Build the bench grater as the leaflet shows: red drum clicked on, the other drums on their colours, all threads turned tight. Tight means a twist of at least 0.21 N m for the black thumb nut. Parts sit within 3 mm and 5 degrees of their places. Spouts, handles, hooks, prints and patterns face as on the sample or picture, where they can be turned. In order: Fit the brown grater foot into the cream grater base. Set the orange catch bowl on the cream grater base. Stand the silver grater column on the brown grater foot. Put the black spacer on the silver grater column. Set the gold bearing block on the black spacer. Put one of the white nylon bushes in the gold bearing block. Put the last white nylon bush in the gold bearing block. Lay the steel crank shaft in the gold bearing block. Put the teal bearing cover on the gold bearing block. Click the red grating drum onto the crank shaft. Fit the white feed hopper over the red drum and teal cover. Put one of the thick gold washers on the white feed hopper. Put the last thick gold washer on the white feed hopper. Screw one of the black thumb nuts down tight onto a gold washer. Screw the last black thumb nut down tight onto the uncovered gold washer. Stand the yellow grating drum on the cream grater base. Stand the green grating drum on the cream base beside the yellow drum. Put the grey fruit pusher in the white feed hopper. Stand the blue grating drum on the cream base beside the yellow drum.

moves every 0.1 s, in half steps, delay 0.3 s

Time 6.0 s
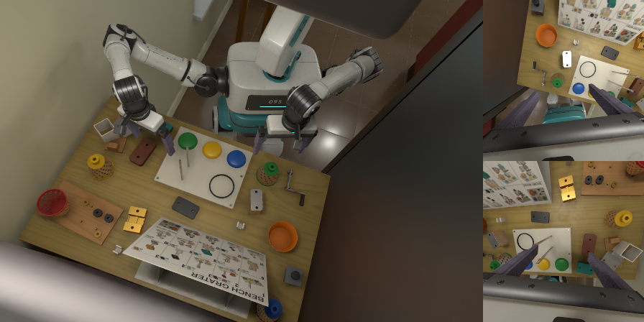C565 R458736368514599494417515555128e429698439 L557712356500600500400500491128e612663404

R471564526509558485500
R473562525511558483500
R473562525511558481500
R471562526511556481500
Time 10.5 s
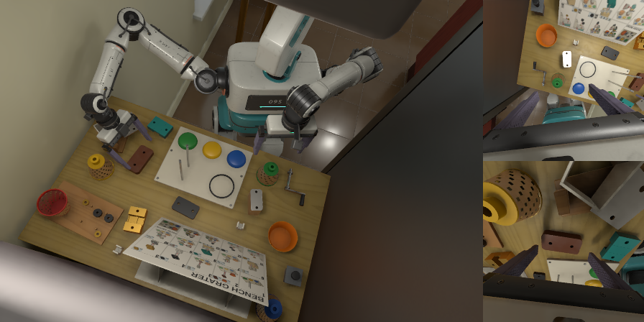C565 R438779378539590480546500589128e433702462 L557712356500600500400500491128e612663404

R500500500
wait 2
R500504500
R500510500
R500524500
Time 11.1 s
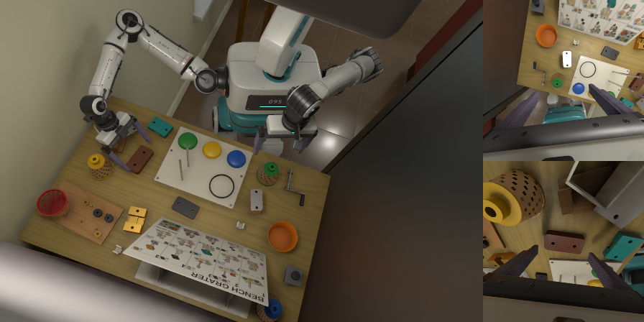C565 R438779376539590479546500589128e433702461 L557712356500600500400500491128e612663404

R500534500
R500538500
R500536500
R500526500
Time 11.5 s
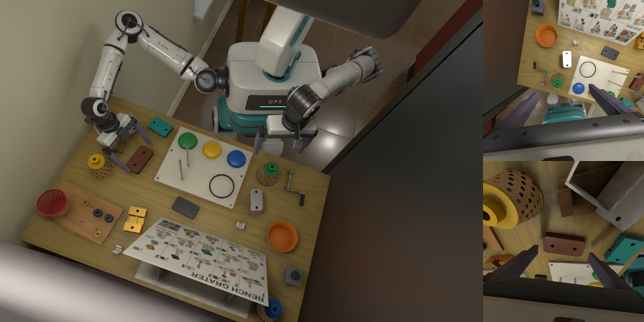C565 R438782376539590479546500589128e432703460 L557712356500600500400500491128e612663404

R500514500
hold
R500502500
R500500500500500500472
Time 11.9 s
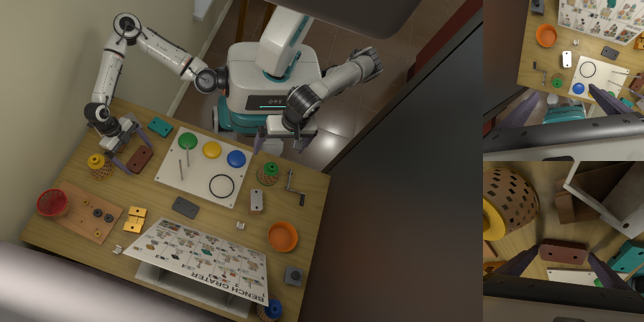C565 R438789376539590479546500589128e431704459 L557712356500600500400500491128e612663404

hold
hold
hold
hold
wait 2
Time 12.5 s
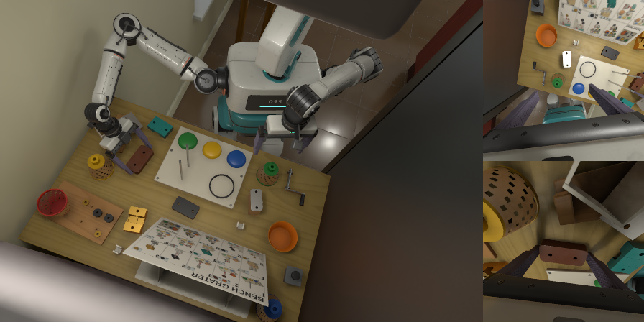C565 R438789376539590479546500589112e431704459 L557712356500600500400500491128e612663404

hold
R502490499
R508474497500498500500
R518452495
R531432492500498500500
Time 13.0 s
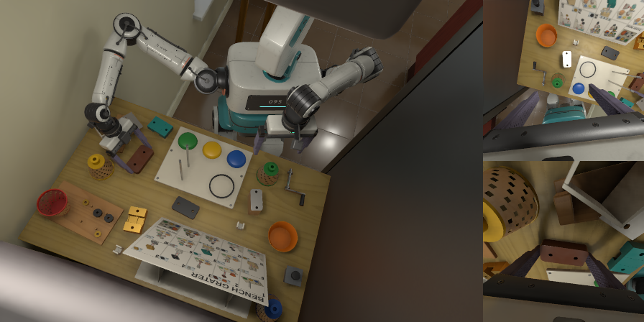C565 R438789376539590479546500589112e431704459 L557712356500600500400500491128e612663404

R543418489500496500500
R553412487499494498500
R558410486499494498500
R558408486500494500500
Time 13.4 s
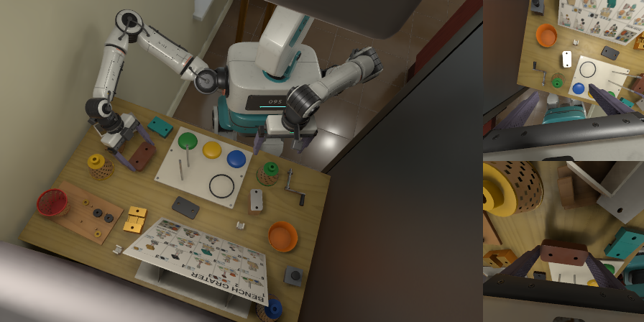C565 R443778375539590480545500589112e432702460 L557712356500600500400500491128e612663404

R558408483499494498500
R560410482499494498500
R560412482499494498500
R563418483499494498500e501476468
